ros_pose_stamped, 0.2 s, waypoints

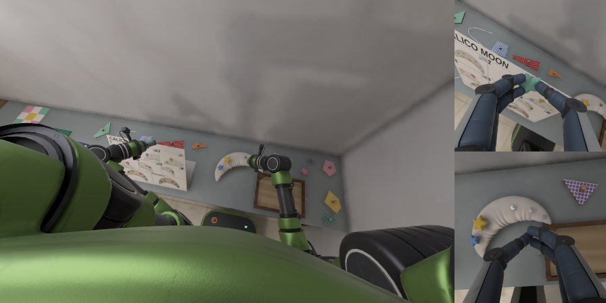R 438 -72 174, 34 0 -94, 0 -100 0, 0, tips 0 -4 145, 12 4 147, -12 6 146. L 368 433 333, 57 15 -81, 40 -91 11, 14, tips 0 16 145, 12 -15 147, -12 -15 146. Base. Head 11 64. Camera 92 9 985, 43 9 -90, 19 -98 0
right_pose: {position: {x: 0.4379, y: -0.0717, z: 0.1740}, orientation: {x: 0.985, y: 0.000, z: 0.172, w: 0.000}}
right_gripper: {position: 0.0000}
right_thumb: {thumb_x: 0.0000, thumb_y: -0.0043, thumb_z: 0.1449}
right_index: {index_x: 0.0115, index_y: 0.0037, index_z: 0.1466}
right_middle: {middle_x: -0.0115, middle_y: 0.0056, middle_z: 0.1462}
left_pose: {position: {x: 0.3676, y: 0.4325, z: 0.3333}, orientation: {x: -0.927, y: -0.212, z: -0.309, w: 0.012}}
left_gripper: {position: 0.0140}
left_thumb: {thumb_x: 0.0000, thumb_y: 0.0161, thumb_z: 0.1451}
left_index: {index_x: 0.0115, index_y: -0.0153, index_z: 0.1465}
left_middle: {middle_x: -0.0115, middle_y: -0.0146, middle_z: 0.1463}
base: {forward: 0.0000, left: 0.0000, turn_left: 0.000}
head: {pan: 0.193, tilt: 1.119}

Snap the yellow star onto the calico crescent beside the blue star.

right_pose: {position: {x: 0.4382, y: -0.0698, z: 0.1742}, orientation: {x: 0.985, y: 0.000, z: 0.172, w: 0.001}}
right_gripper: {position: 0.0009}
right_thumb: {thumb_x: 0.0000, thumb_y: -0.0028, thumb_z: 0.1443}
right_index: {index_x: 0.0115, index_y: 0.0019, index_z: 0.1459}
right_middle: {middle_x: -0.0115, middle_y: 0.0052, middle_z: 0.1461}
left_pose: {position: {x: 0.3679, y: 0.4347, z: 0.3326}, orientation: {x: -0.927, y: -0.213, z: -0.308, w: 0.011}}
left_gripper: {position: 0.0000}
left_thumb: {thumb_x: 0.0000, thumb_y: 0.0020, thumb_z: 0.1396}
left_index: {index_x: 0.0115, index_y: -0.0036, index_z: 0.1418}
left_middle: {middle_x: -0.0115, middle_y: -0.0037, middle_z: 0.1423}
